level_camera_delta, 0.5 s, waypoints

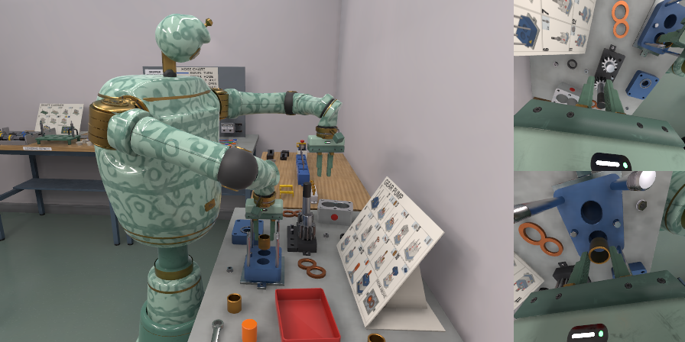R 25 516 1037, 1 99 13, -100 0 6, 36. L 222 341 1145, 0 100 1, -100 0 -3, 19. Base. Camera 621, 0 28 96, 100 0 0

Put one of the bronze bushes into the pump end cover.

R500507497500500500490 L500500500
